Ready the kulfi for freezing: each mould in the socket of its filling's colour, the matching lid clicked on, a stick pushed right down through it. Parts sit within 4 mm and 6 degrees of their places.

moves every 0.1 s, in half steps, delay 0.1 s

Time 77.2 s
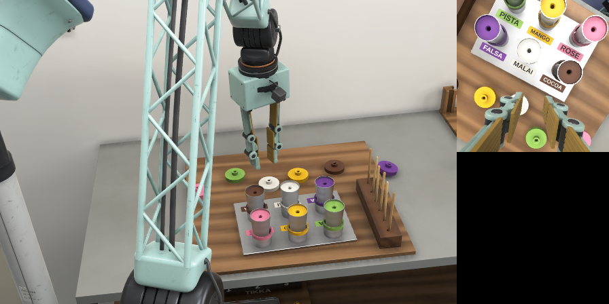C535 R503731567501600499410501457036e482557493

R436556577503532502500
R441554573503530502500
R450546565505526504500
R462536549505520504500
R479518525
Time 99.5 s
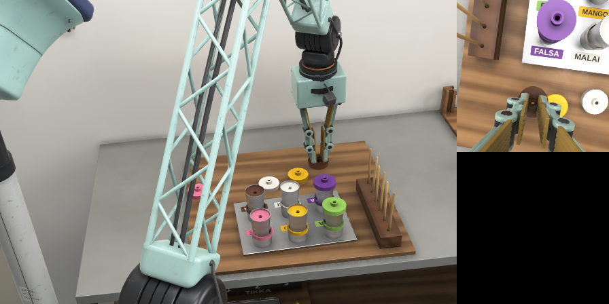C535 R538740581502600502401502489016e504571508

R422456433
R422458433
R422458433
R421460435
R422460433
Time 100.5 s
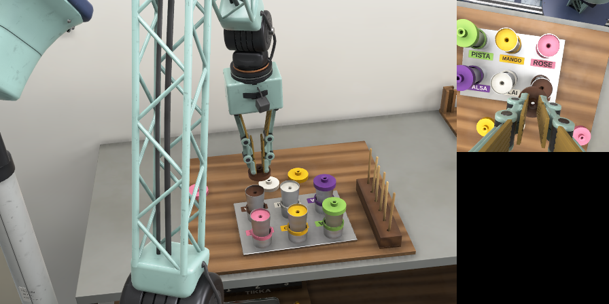C535 R500723548502600501401502488016e478549474

hold
hold
R500500500
R498502499
R496514492
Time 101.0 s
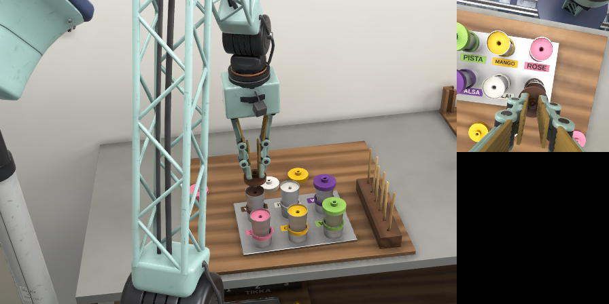C535 R498724546500600500401500489016e478549474

R495526486
R498530489
R501524496
R500522500
R500522500
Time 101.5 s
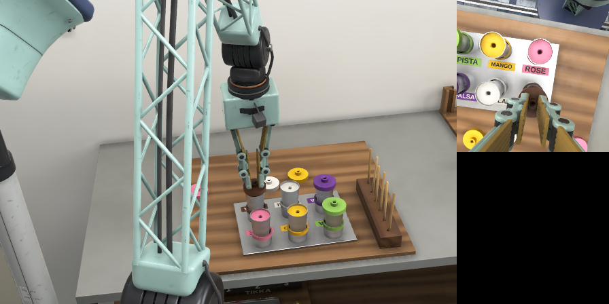C535 R498730544500600500401500488016e479550477

R500524500
R500524500
R500526500
R500528500
R500530500
hold
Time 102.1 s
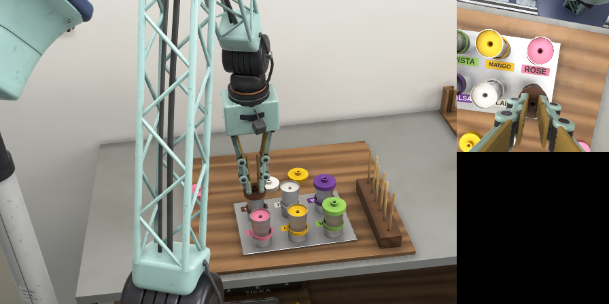C535 R498734544500600500401500489016e480552481

hold
R500516500
R500506500500500500514
R500504500
hold
R500504500
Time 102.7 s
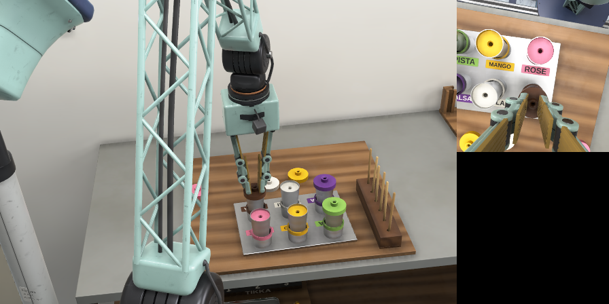C535 R498734544500600500401500489029e480552480

R500498500500500500497
R497474500
R490450507500500500506
R463454530
R435486554
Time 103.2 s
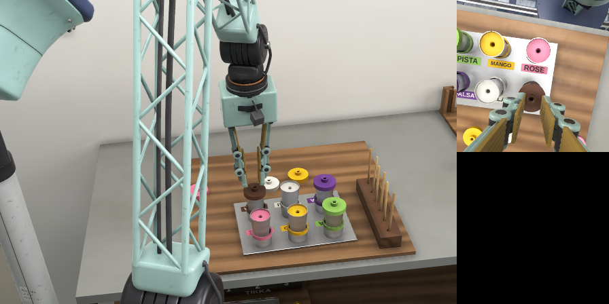C535 R496727545500600500401500489029e478550476

R420522565
R419542562
R421556564
R421558564
R422558562
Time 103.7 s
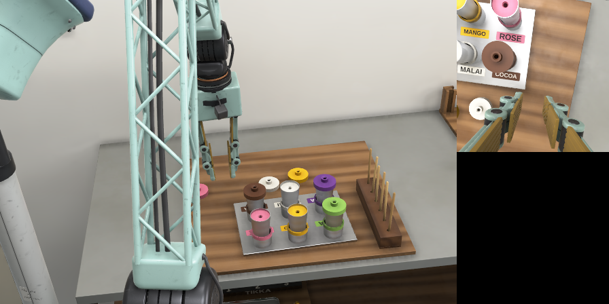C535 R476735561502600499401501489036e470555490

R426556557
R439546549
R453534537
R476518519
R491508506
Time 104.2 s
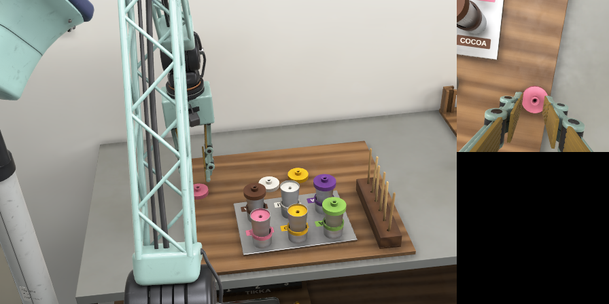C535 R460746574501600499401501488036e461564507

hold
hold
R500514500
R500528500
R500536500
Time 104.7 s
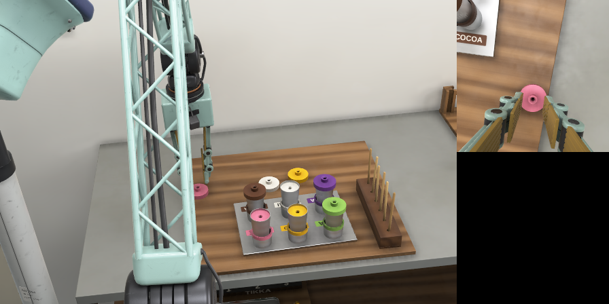C535 R460749574500600500401500488036e461565509

R500528500502500501476
R500520500
R500512500
hold
hold
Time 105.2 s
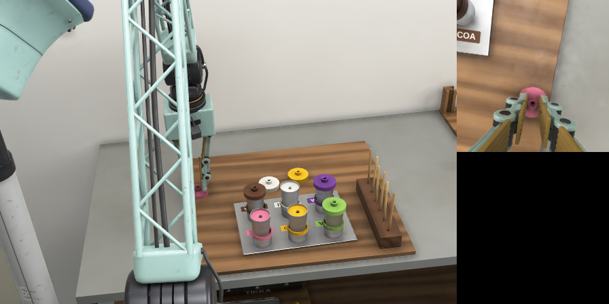C535 R460754574500600500401500489015e461568513

hold
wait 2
R506476492
R514452481
R531436461
R545442446
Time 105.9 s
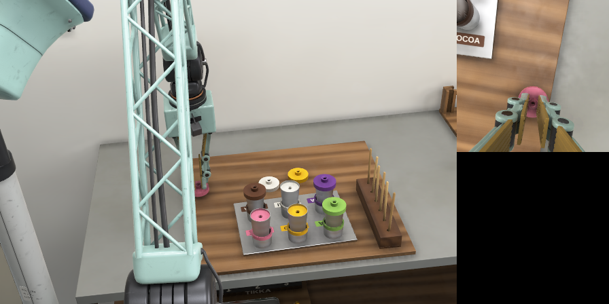C535 R461749572500600501401500488015e462565509

R553442435
R554444430
R556446430
R556448430
R556450430495500496500
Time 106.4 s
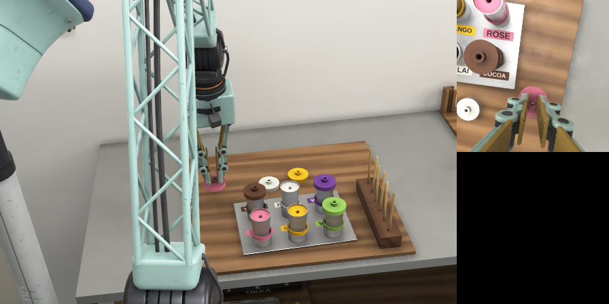C535 R475734556498600502401499488015e469553486

R556450430
R559454427
R560460425
R560478425
R558496428
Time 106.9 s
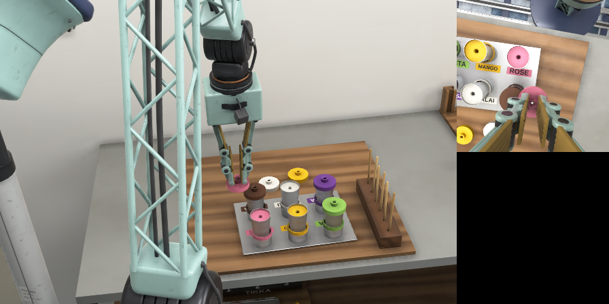C535 R490722537499600502401499488015e473545463

R545518446
R529528464
R515524483
R505510494
hold
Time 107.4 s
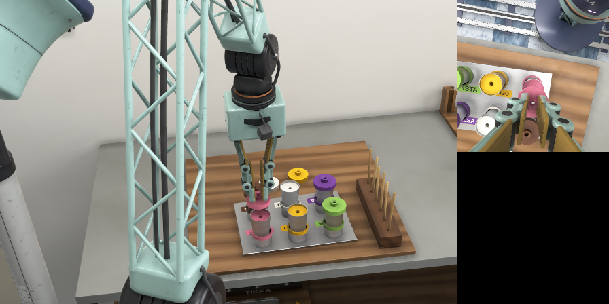C535 R500725525499600501401499488015e477545459

hold
R503514490
R503524480
R502528484
R500522493
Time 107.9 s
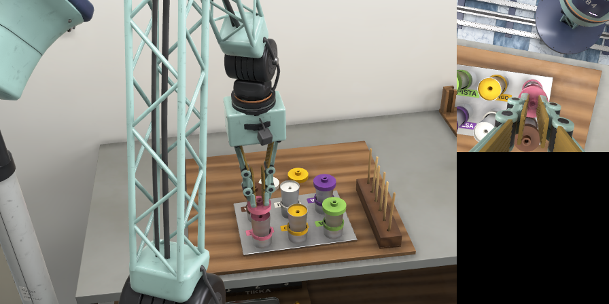C535 R500728523500600500401500488015e477545461

R500524500
R500524500
R500524503
R500524500
R500524500
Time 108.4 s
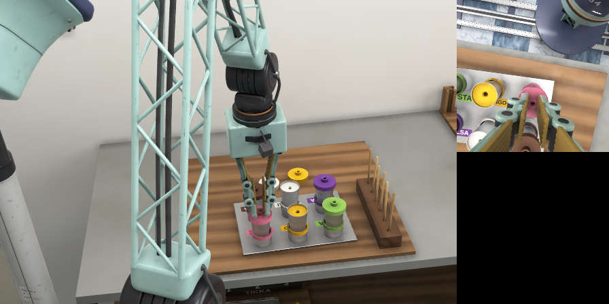C535 R500734522500600500401500488015e480547467

R500528500
hold
R500528500
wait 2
R500516500
R500506500500500500514
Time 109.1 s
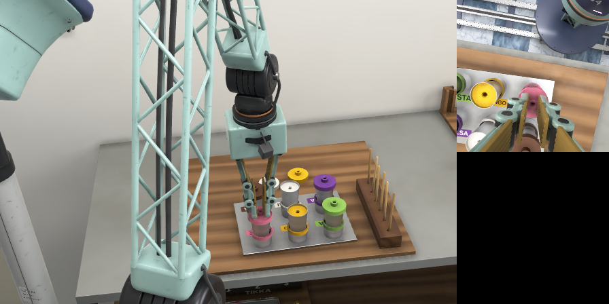C535 R500734522500600500401500488015e480547467

R500504500
hold
hold
R500500500
R500476503
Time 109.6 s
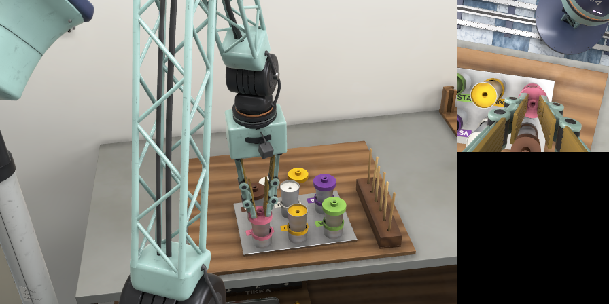C535 R500734522500600500401500488027e480547467

R502450511500500500506
R505442544
R509456579
R514486602
R515510608
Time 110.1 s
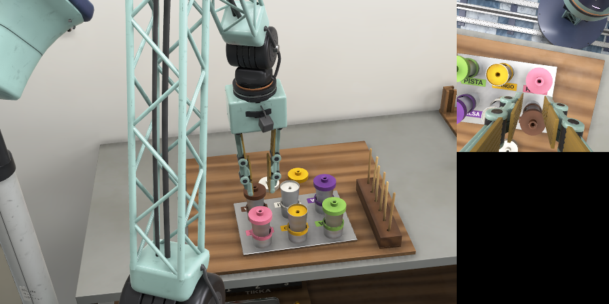C535 R502723533500600500401500488036e477545462

R514528612
R514536607
R513544604
R514554602
R513562591
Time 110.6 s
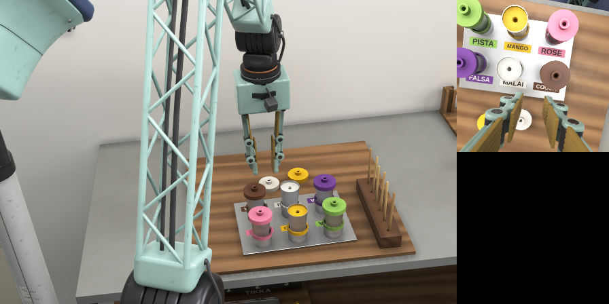C535 R505731561500600498401499488036e483555487

R511568580
R507564562
R505552544
R503530522
hold
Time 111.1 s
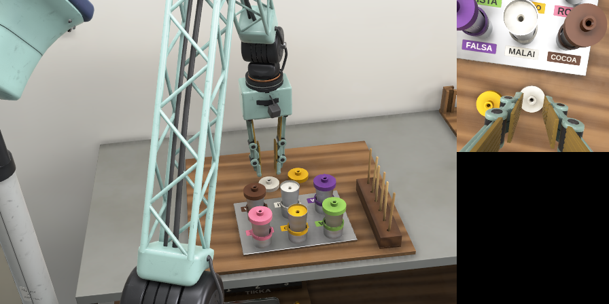C535 R507746577500600498401499488036e487567509

hold
hold
R500514500
R500528500
R500536500
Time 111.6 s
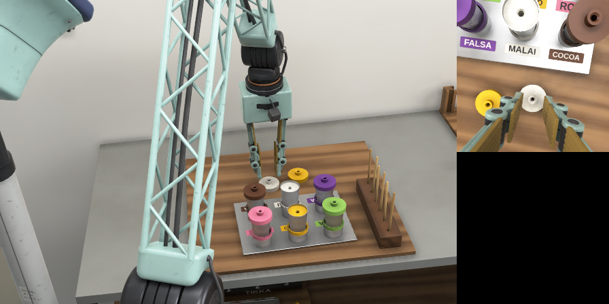C535 R507749578500600500401500488036e488568510

R500530500500500500477
R500518500
R500510500
hold
R500502500
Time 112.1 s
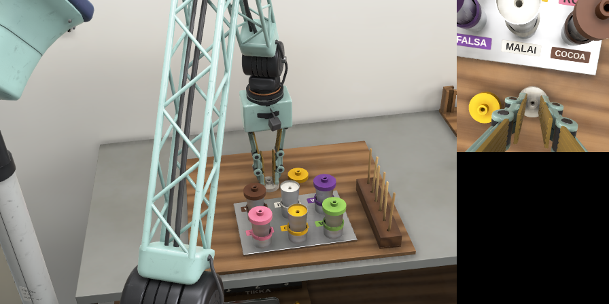C535 R507754578500600500401500488017e489571514

hold
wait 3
R501474496
R504444488
R512418469
R520416453
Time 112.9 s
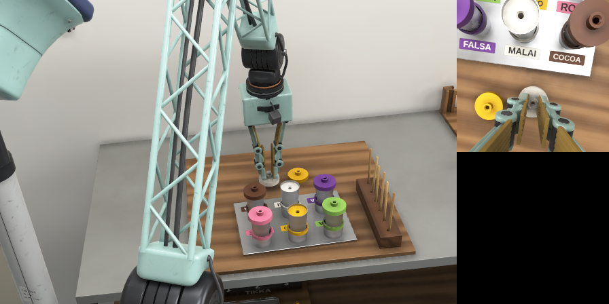C535 R508746576500600501401500488016e488568510

R526416435
R528422428
R531432424
R531442424
R527472436
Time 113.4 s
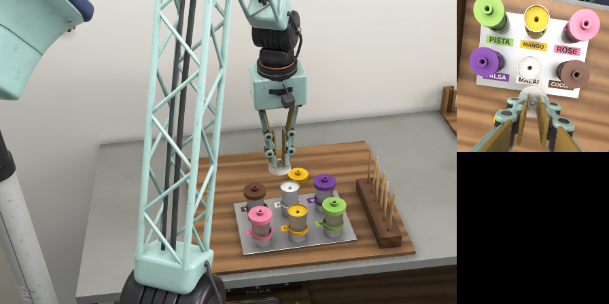C535 R515726558500600502401500488016e487555486

R521498451
R512512474
hold
hold
R500500500
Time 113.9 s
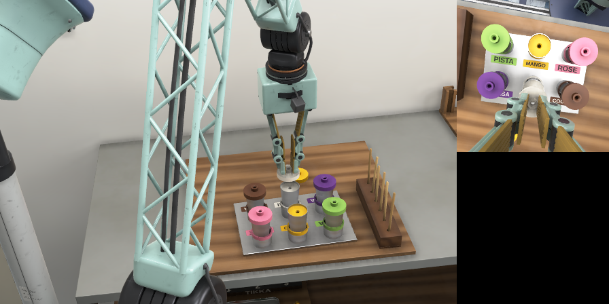C535 R518725550500600500401500488016e487552478

R501502498
R503512490
R504522481
R503526482
R502524491
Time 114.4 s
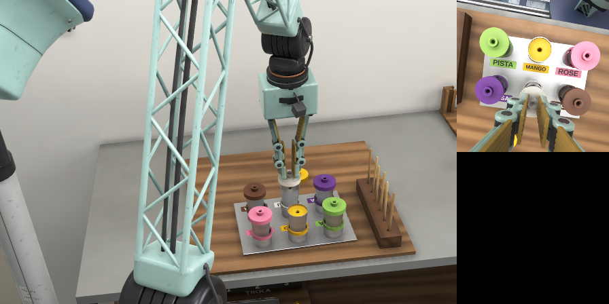C535 R519728547500600500401500488016e488552479

R500522500
R499522502
R500524500
R498524499
R500526500
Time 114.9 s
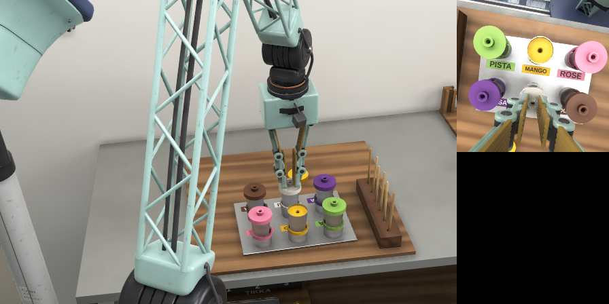C535 R519733547500600500401500488017e490554483

R500530500
hold
R500528500
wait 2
R500516500
R500506500500500500513
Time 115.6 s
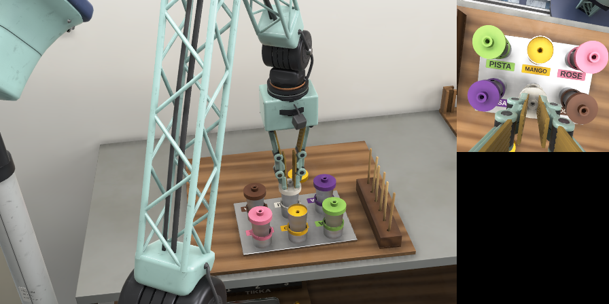C535 R519734547500600500401500488016e491554483

R500504500
R500504500
hold
R500500500
R500478500
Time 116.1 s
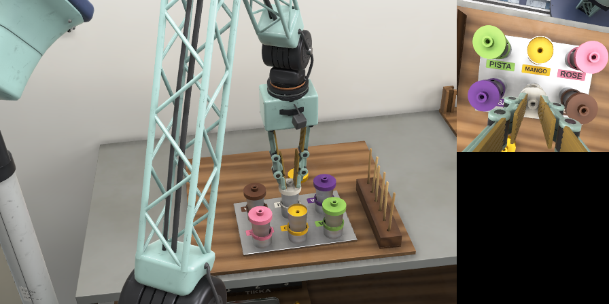C535 R519734547500600500401500488028e490554483

R501458508500500500507
R507458535
R515480568
R518516583
R519540586
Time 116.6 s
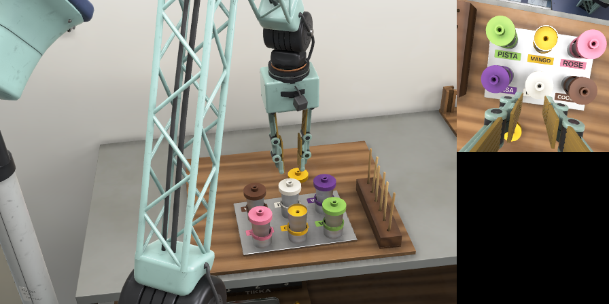C535 R521727556500600500401500488036e489554482

R519556586
R518558583
R518558580
R516556576
R514546562
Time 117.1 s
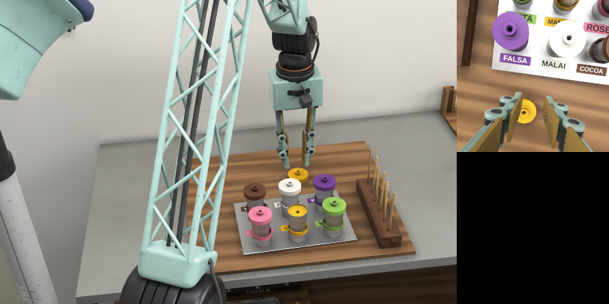C535 R525741577499600498401499488036e496566504

R511534545
R505516524
R500506510
R500500500
hold
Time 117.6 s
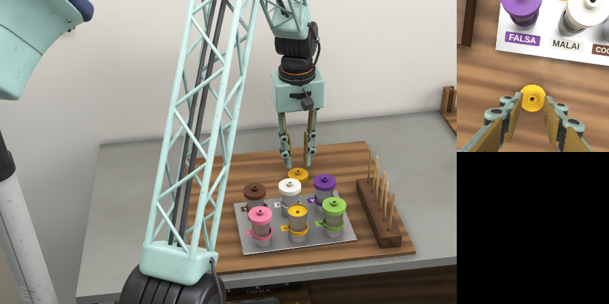C535 R527747585500600499401500488036e499574514

hold
hold
R500514500
R500528500
R500534500
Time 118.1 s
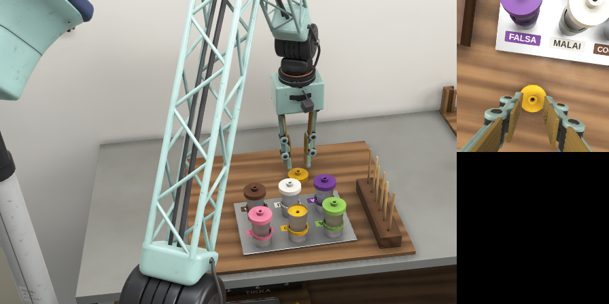C535 R527749585500600500401500488036e499574514

R500528500502500501476
R500520500
R500512500
R500504500
hold
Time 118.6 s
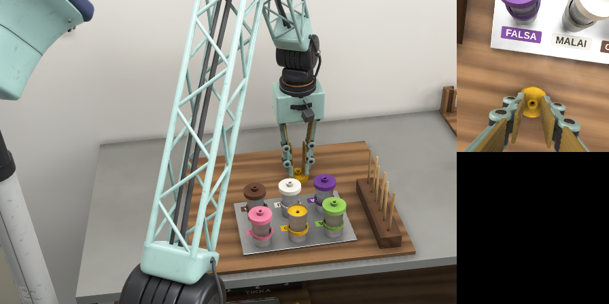C535 R527754585499600500401499488021e501577517

hold
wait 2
R499476492
R498450479
R495430456
R495428439
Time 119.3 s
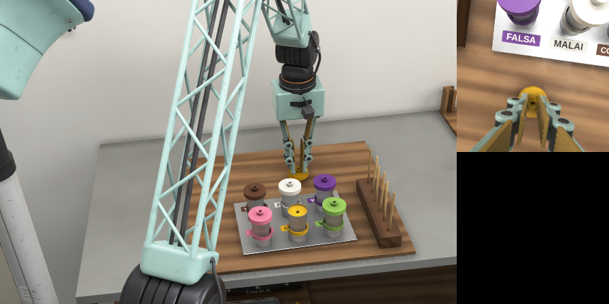C535 R527749584500600501401500488016e499573514

R493426425497500500500
R492428422
R491432421
R490434418
R492436417
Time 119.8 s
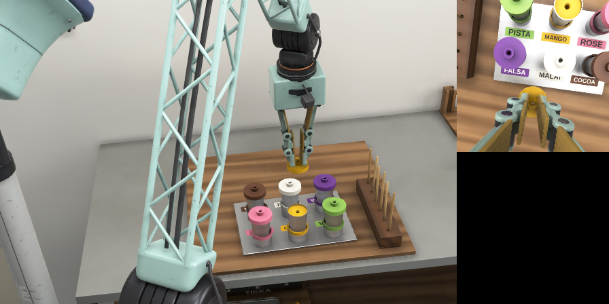C535 R525731565500600502401500488016e493558491

R491440414
R489450410
R490466406
R491498407
R491528414
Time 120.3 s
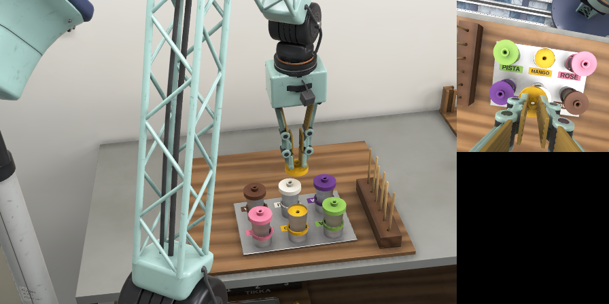C535 R523717542500600502401500488016e486548467

R493546438
R495544459
R499526482
R499510494
R498500499
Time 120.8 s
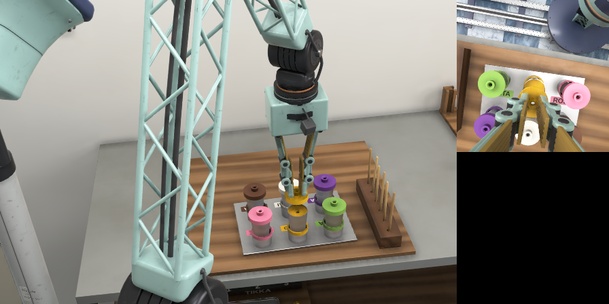C535 R522725528500600501401500488016e487547464

hold
R500502497
R501512488
R503522480
R503524482
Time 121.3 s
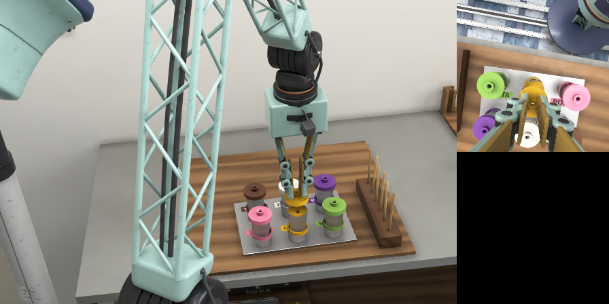C535 R521726527500600500401500488016e487547465

R500522493
R498522499
R499524502
R500524500
R500524500
